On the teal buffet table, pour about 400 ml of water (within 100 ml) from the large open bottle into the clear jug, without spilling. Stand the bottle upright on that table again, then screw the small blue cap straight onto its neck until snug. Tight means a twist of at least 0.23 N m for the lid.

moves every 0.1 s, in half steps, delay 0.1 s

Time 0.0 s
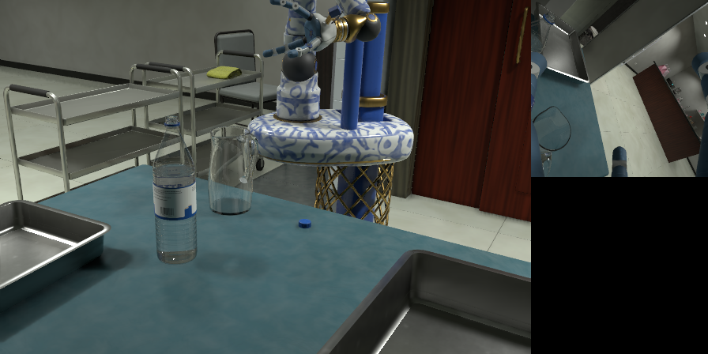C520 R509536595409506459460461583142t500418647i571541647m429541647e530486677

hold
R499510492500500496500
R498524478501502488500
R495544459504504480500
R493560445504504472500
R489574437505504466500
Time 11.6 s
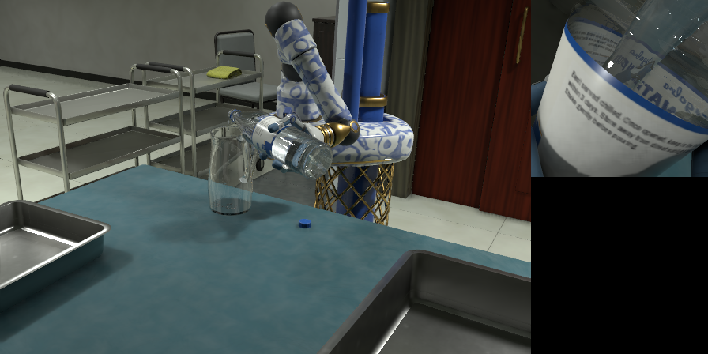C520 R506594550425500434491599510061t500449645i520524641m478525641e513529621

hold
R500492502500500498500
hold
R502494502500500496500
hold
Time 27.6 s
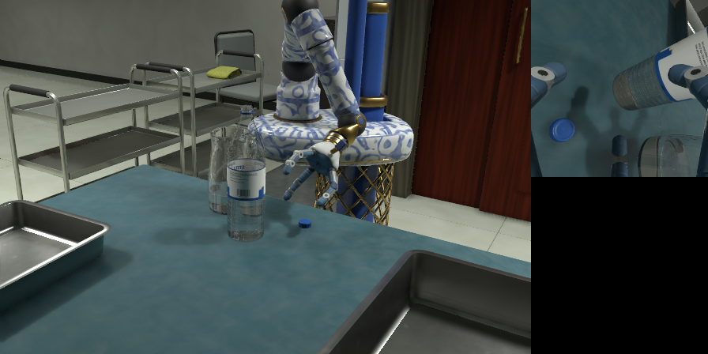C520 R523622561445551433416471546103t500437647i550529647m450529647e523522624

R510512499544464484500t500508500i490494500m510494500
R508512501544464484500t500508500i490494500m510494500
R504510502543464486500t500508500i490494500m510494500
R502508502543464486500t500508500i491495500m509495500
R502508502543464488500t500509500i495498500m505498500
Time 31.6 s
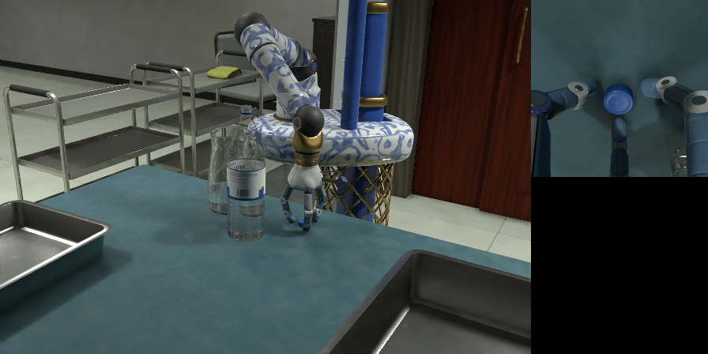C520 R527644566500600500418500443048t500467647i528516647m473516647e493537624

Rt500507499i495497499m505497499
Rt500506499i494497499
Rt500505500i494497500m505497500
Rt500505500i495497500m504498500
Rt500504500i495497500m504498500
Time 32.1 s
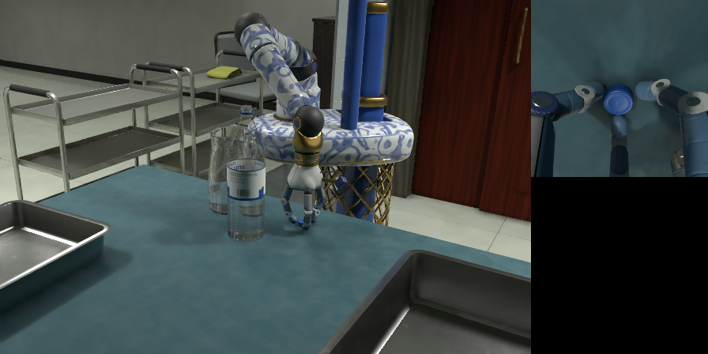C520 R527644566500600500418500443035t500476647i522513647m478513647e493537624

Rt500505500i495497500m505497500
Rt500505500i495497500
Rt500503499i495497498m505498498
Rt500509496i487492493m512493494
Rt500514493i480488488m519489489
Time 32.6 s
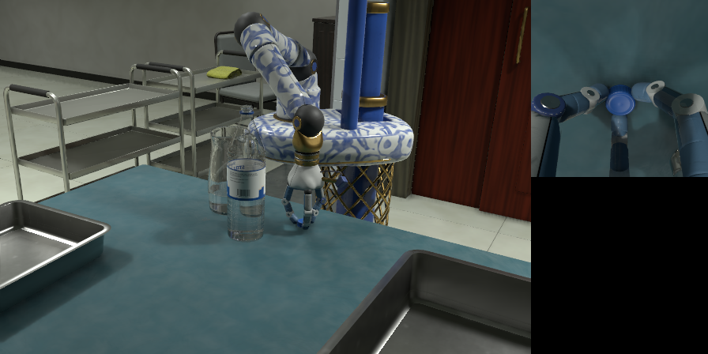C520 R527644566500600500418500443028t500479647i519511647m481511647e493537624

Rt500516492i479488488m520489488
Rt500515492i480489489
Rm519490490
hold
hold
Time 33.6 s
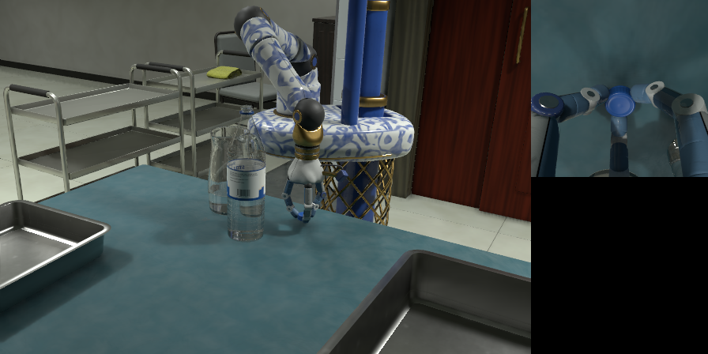C520 R527639566500600500418500443025t500480646i518511646m481510646e493533624

R500484500e500484500
hold
R500498500
hold
hold
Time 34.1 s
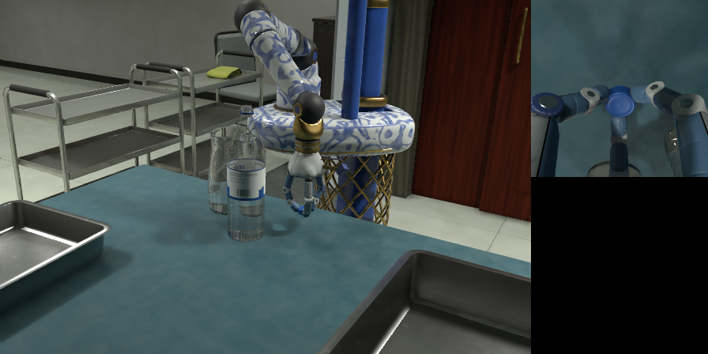C520 R527636566500600500418500443025t500480646i518511646m481510646e493529624

R500484500500502500500
R500466500500506500500
R498448500500510500500
R496434500500514500500
R492416497500518500500i481488488m520491489
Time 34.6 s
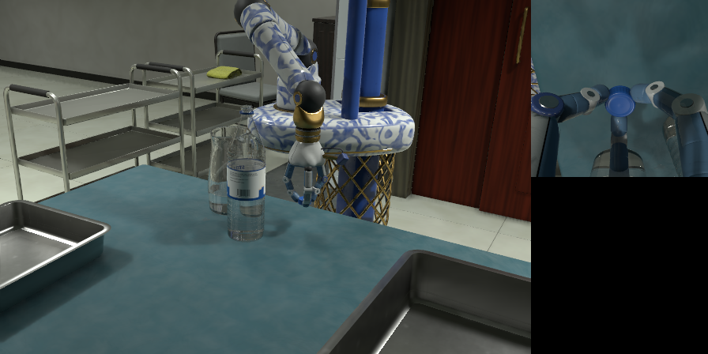C520 R527628566500600500415500448025t500480646i518511646m481510646e493525626

R492398497502522500500
R488390497502524500500
R486386495500524500500e511448533
R487386493500524500500i480489489m518490490e515452531
R487384493502524500500e516460527
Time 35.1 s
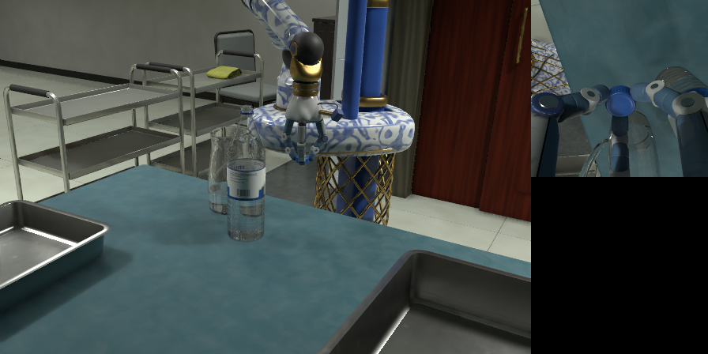C520 R524599565500600499406499467025t500480646i519510646m482511646e493511635

R486390495502524500500e516468521
R483394493502524500500e517472517
R473402488500522500500
R461410483500522500500
R446428477502522500500
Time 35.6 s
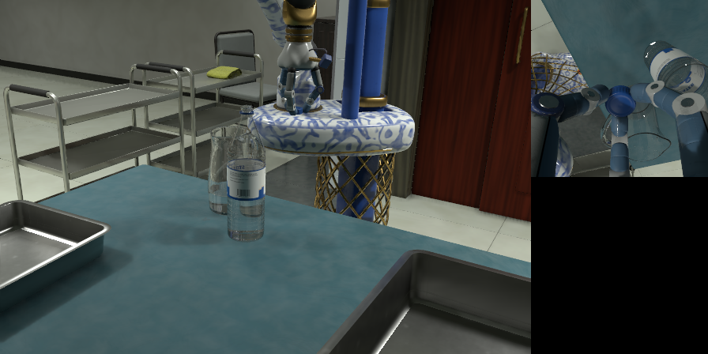C520 R518570562500600499401500489025t500480646i519510646m482511646e497502641

R432444472502520500500
R424462470500518500500
R424474470500514502500
R432486470500510502500
R444496475500508502500
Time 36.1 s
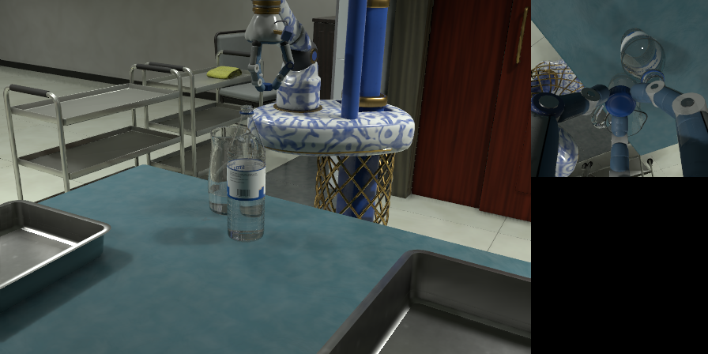C520 R500557555501600500400501505025t500480646i519510646m482511646e497507636

R457502482
R469502489
R482502495
R494500498
Ri479489488m518489490
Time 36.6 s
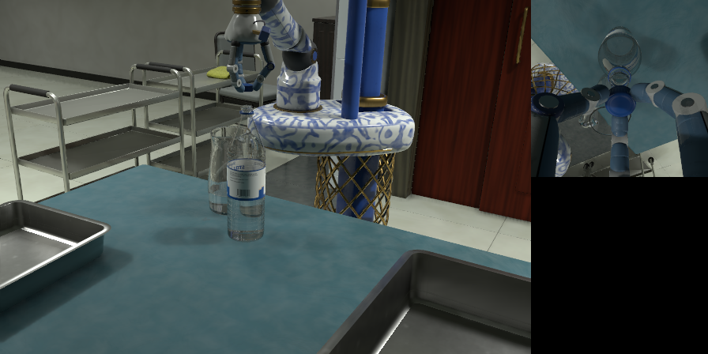C520 R491558551500600500400500508025t500480646i519510646m482511646e498514630

hold
R500500500500496500500
R500500500500466500500
R502500502500436500500
R502500502500422500500
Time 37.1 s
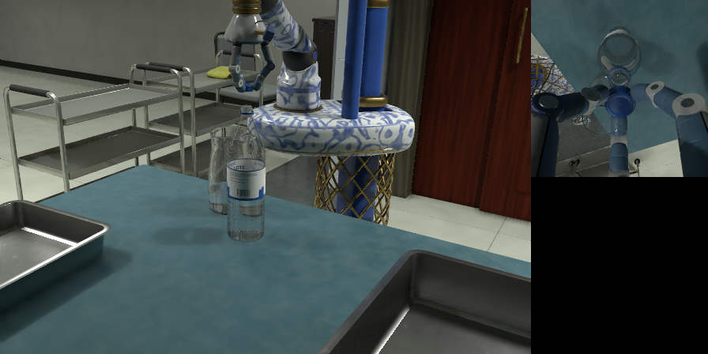C520 R491558551500600500400500490025t500480646i518510646m482510646e498514630

R502498502500418500500
R502498500500418500500
R502500500500418500500
R502500502500420500500
R500500502500424500500i480489489m519491490
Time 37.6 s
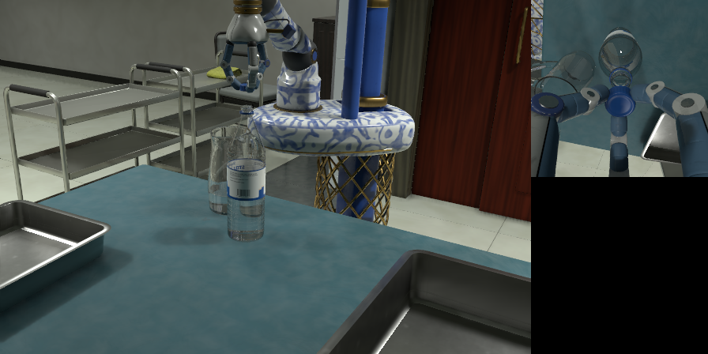C520 R492558551500600500435500424025t500480646i518510646m482510646e496516630

R500500502500452500500
R500500500500484500500
hold
hold
R500512500
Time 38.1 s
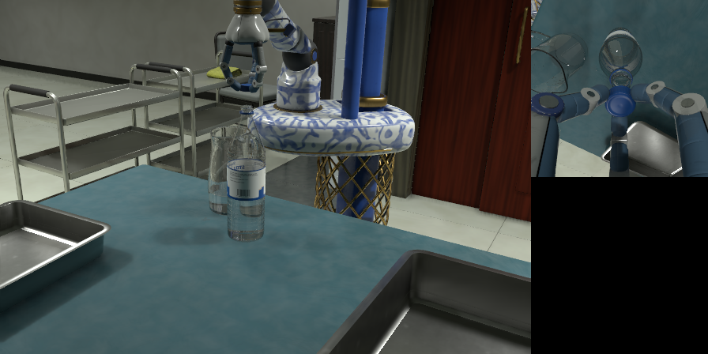C520 R492558552500600500460500409025t500480646i518511646m482510646e495516630

R500524500
R500530500e491496509
R500532500
R500528500
R498522500
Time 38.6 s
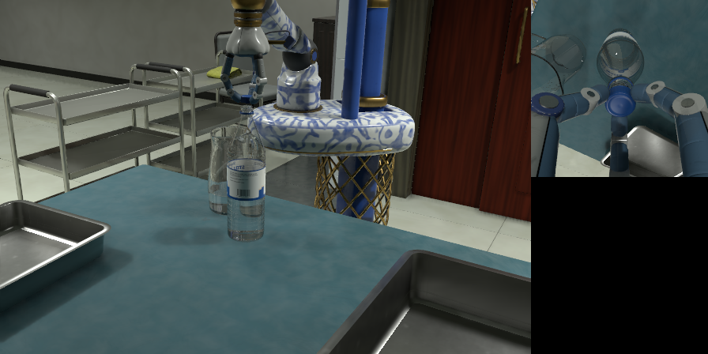C520 R492565551500600501459501409025t500480646i518511646m482510646e493516631

R500516500
R500510502
R500506502
hold
R500500500
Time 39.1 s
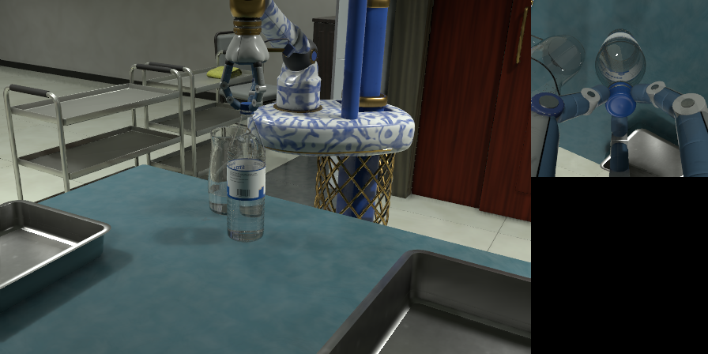C520 R492568552500600500459500409025t500481645i518511646m482510646e492516632

hold
hold
R500504500
R500506500500506500500
R500506500500546500500
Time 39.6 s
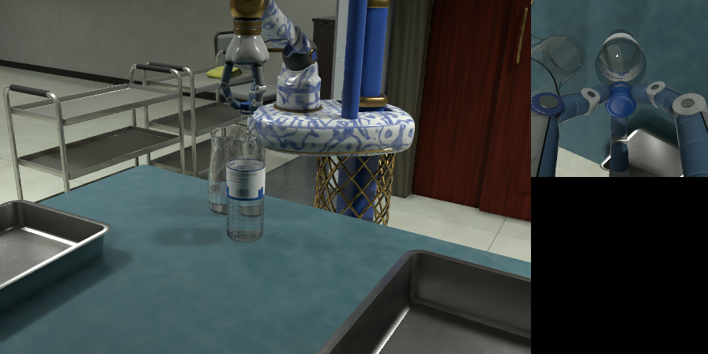C520 R492568551500600500459500409025t500481645i518511646m482510646e492517632

R500506500500590500500
R502506500500612500500
R500508500502616500500
R500508500502616498500
R500506498500616498500
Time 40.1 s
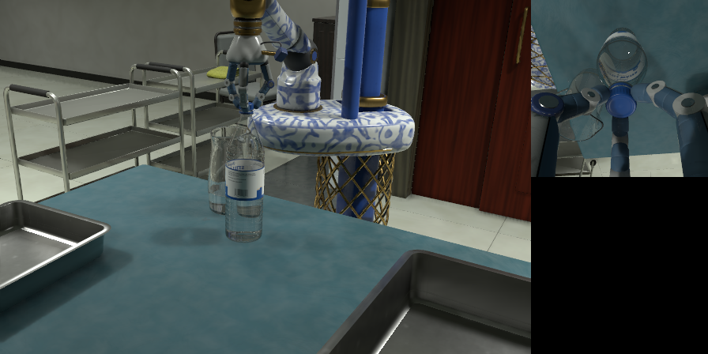C520 R492568551500600500404500473025t500481645i519511646m482511646e493515632

R500508498500616500500
R500508500502614500500
R500508500502614498500
R500508500500614498500
R500508500502616500500e498504500
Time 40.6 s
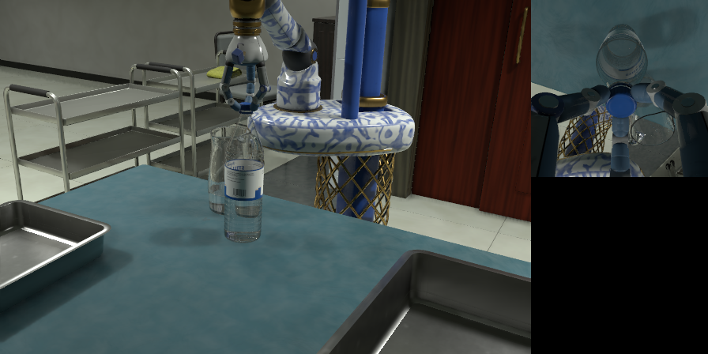C520 R492568551500600500431500572025t500481645i519510646m482511646e496513632

R500508500502616500500
R500508500502614498500
R502508502502614498500e500500500
R500508502502618498500e492506501
R500508500502616500500e496506502
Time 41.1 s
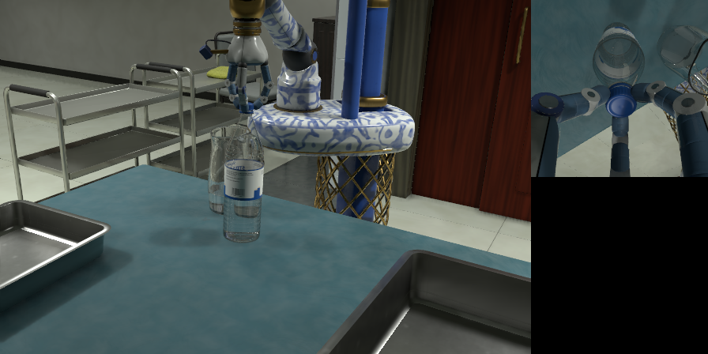C520 R492569551500600500530500595025t500481645i519510646m482511646e496513632

R500508500502616500500e498504500
R502508500500614498500e498500502
R500508502500616498500e498500502
R500508502502608498500e498502500
R502508500502568498500t501513494i478490488m518489490e498502498
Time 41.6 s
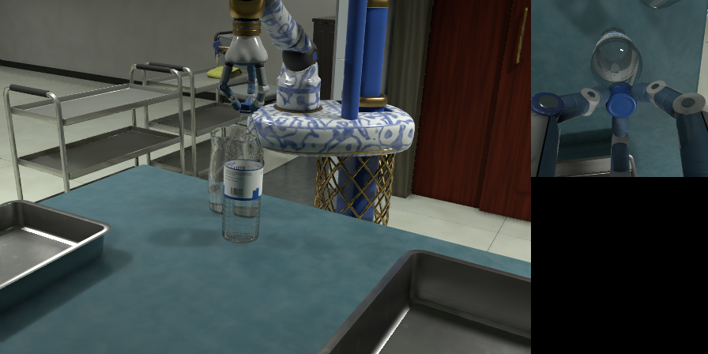C520 R491569551500600499598501519025t500481645i519511646m482511646e496513633

R502508500502526500500
hold
hold
hold
Rt501509497i485492493m513493494
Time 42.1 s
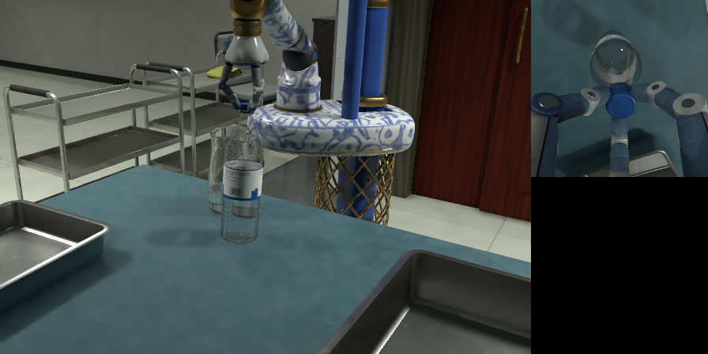C520 R491569551499600500600501499025t500481645i518511646m482510645e496512632

Rt500503499i495497498m504498498
Rt500499500i501500500m500501500
Rt500499500m499501500
Rt500498500i501501500
Rt500498500i502501500m498501500
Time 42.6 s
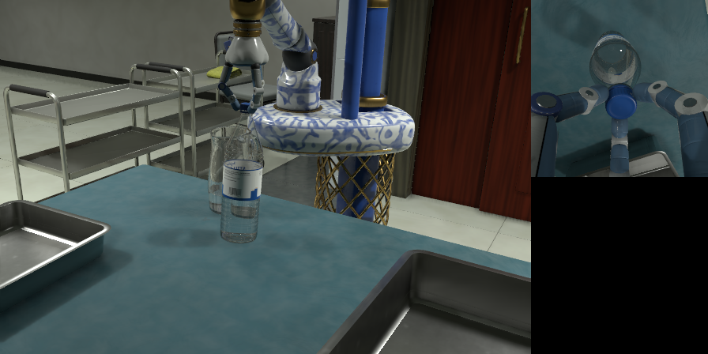C520 R492569551499600500600501499029t500479645i520512647m480512646e496513632

Rt500493500i506503500m495503500
Rt500485501i511506500m489506501
Rt500478500i513507500m486508501
Rt500487501
Rt500495500i506503500
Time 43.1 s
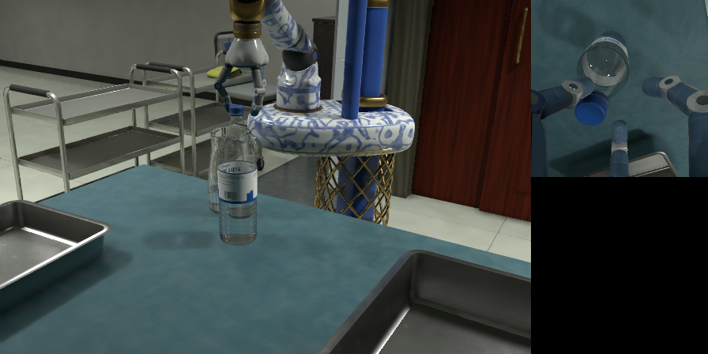C520 R492570551500600500600500499060t500460646i531518647m468518647e496513632

Rt500501500
hold
hold
hold
hold
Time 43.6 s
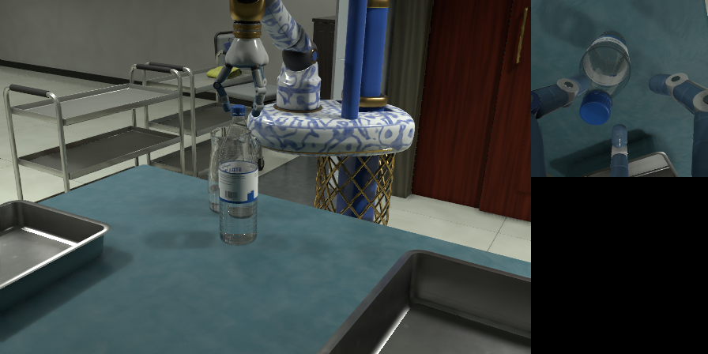C520 R492570551500600500600500499066t500459646i535520647m465521647e496513632

hold
hold
R496504496t500497500i503502500m497502500
R493512491t500492500i508505500m492504500
R489518485t500487500i512507500m488507500
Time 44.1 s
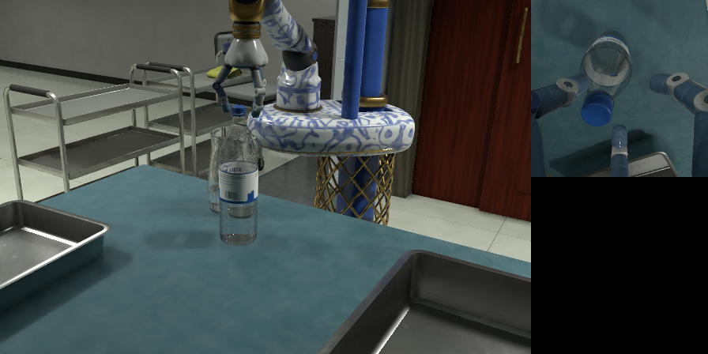C520 R491571551500600500600500499070t500457646i537521647m463521647e496513632

R485518483t500484500i515508500m486508500
R485520483t500484500i514508500m486508500
R489522485
R493524489
R497526494
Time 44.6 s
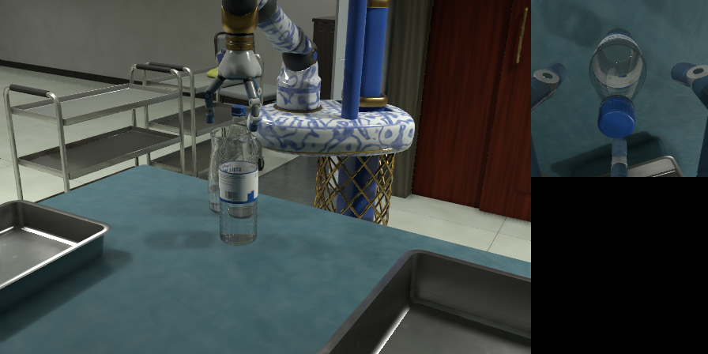C520 R488576546500600501600500499112t500436646i555532647m445532647e496520627

R498526498
R500526500
R500526502
R500526502
R500526500
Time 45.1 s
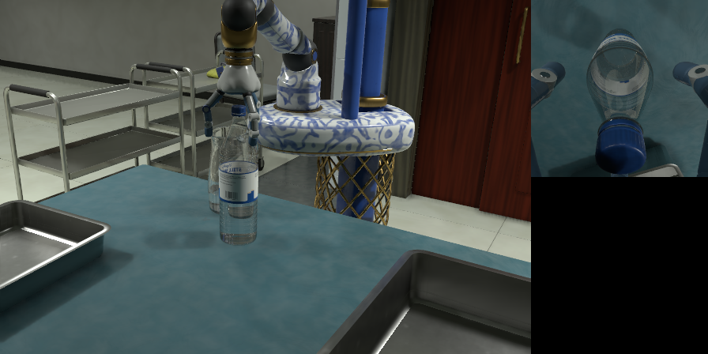C520 R487584546500600500600500499113t500435646i556532647m444532647e495522627

R500526500
R500524500
R500520500
R500518500
R500518500
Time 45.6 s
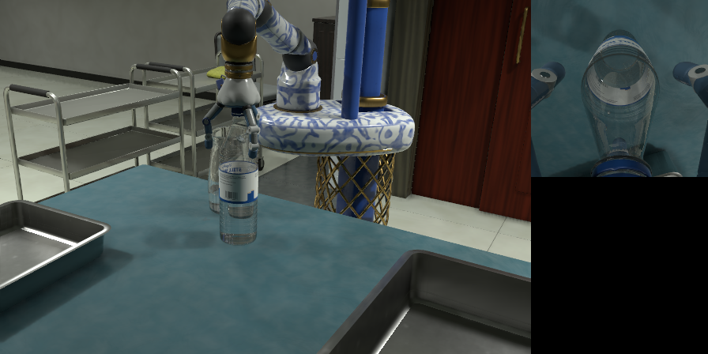C520 R487590546500600500600500499113t500435646i556532647m444532647e493523627

R500520500
R500524500
R500528500
R500532500500502498500
R500534500500516500500
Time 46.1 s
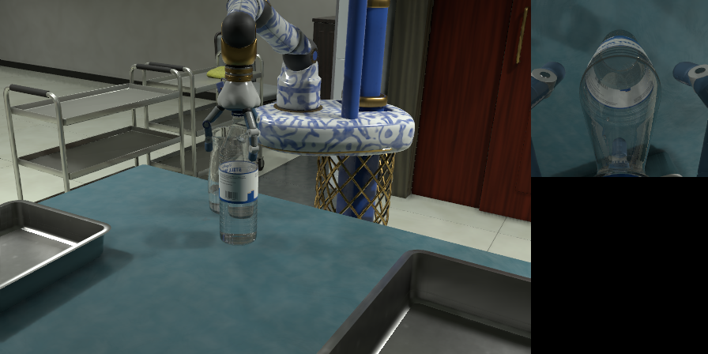C520 R488591546500600500600500498113t500435646i556532647m444532647e493524626

R500534500500532500500
R500532500500538500500
R500532500500538500500
R500532500500538500500
R500532500500540500500
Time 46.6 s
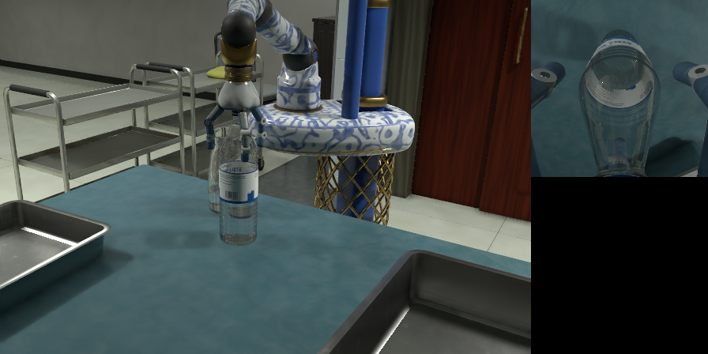C520 R488591546500600500595500470113t500435646i556532647m444532647e493523627

R500532498500540500500e490508501
R500532498500540500500
R500532496502540500500
R500532496502538500500
R500532496502524500500
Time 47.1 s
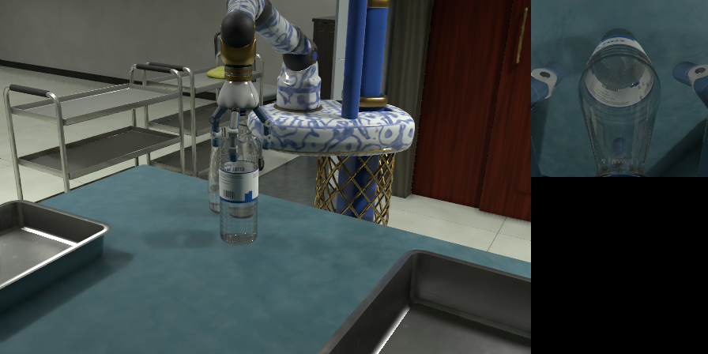C520 R488591546500600499579499438113t500435646i556532647m444532647e493523627

hold
hold
R500534498504518500500
R498536498504534500500
R500536496504540498500
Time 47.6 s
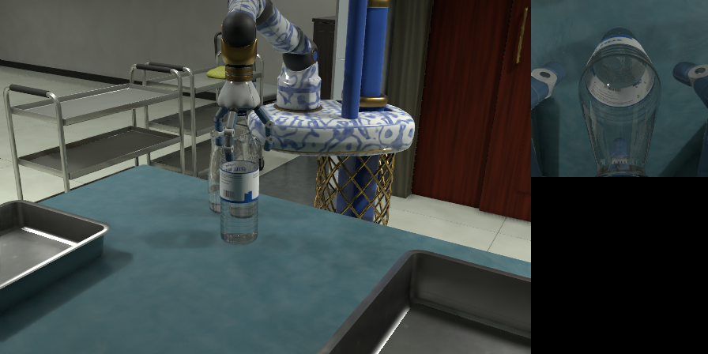C520 R488592546500600499569499427113t500435646i556532647m444532647e493522627

R500536496502540498500
R498536496502540500500
R496536498504536500500
R498536498504524498500
hold
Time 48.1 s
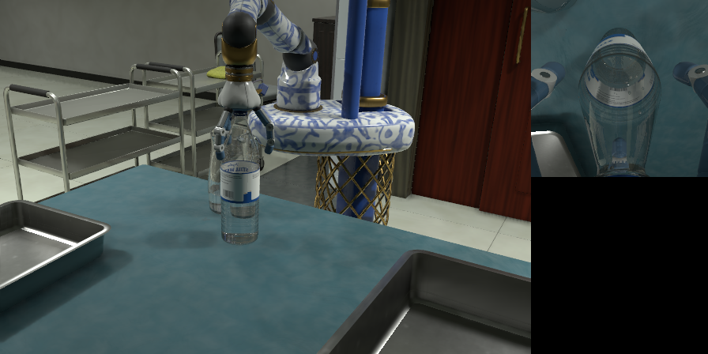C520 R488592546500600499543499410113t500435646i556532647m444532647e495522627

hold
R498526498
R498512498
R498490498502504500500
R498464498
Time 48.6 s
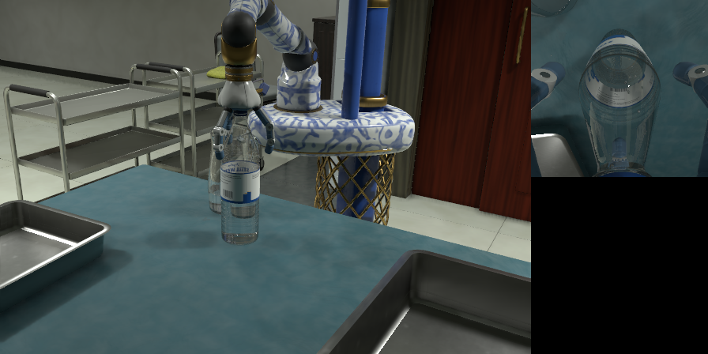C520 R488591546500600500541500409113t500435646i556532647m444532647e495522627

R500432500
R502412502498502500500
R501410508492500503500
R503414514486500505500
R506422525473500508500
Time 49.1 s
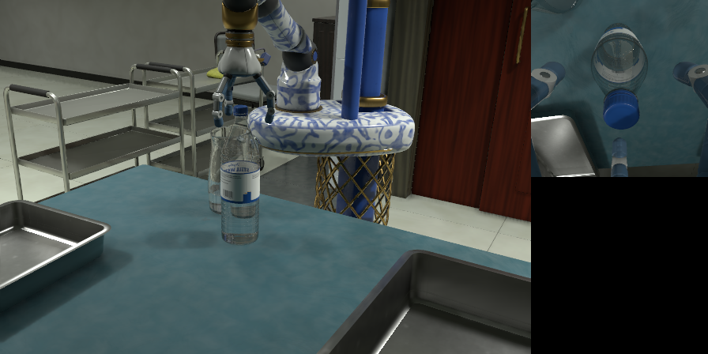C520 R488572547498600495540496408113t500435646i556532647m444532647e497516629

R509436531461500511500
R511442541455500512500
R513448541457500510500
R511460533463500509500
R508472525473500506500
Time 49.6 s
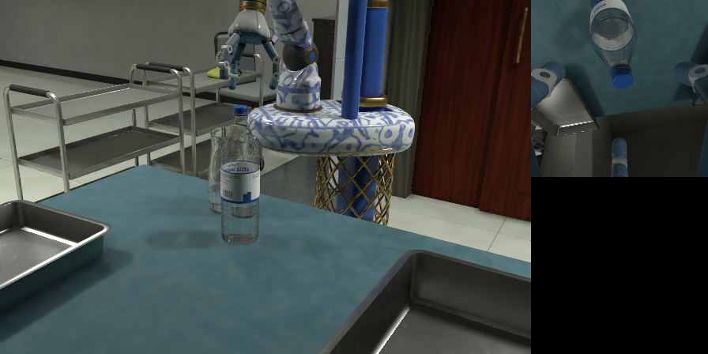C520 R490555555488591460541468415113t500435646i556532647m444532647e500490657

R503488512486500503500
hold
hold
R500500500
hold
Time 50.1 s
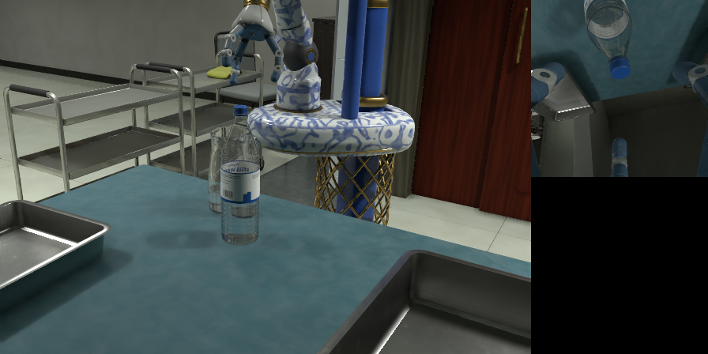C520 R490552557486586452542461418113t500435646i556532647m444532647e504484667

hold
hold
hold
hold
hold
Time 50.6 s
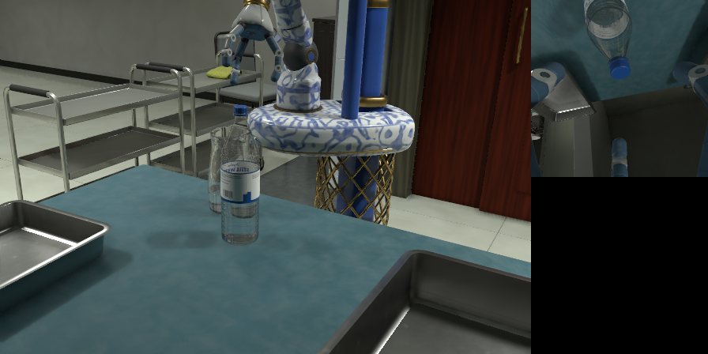C520 R491552557486587452542461418113t500435646i556532647m444532647e504484667

hold
hold
hold
hold
hold
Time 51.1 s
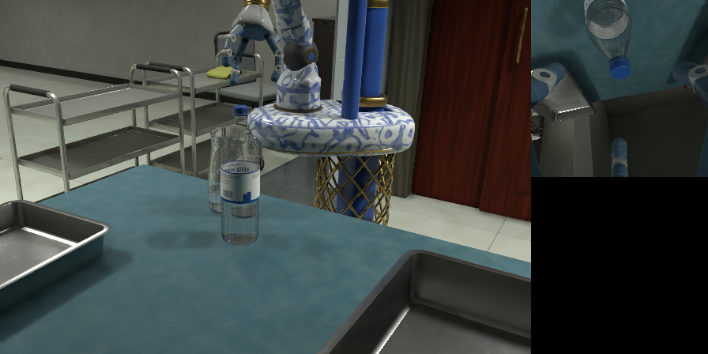C520 R491552557486587452542461418113t500435646i556532647m444532647e504484667

hold
hold
hold
hold
hold
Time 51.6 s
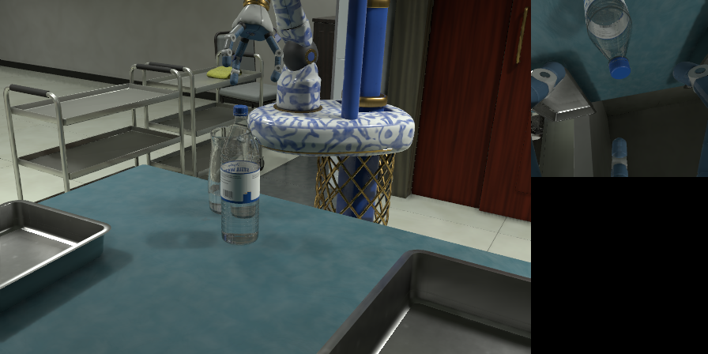C520 R491552557486587452542461418113t500435646i556532647m444532647e504484667

done
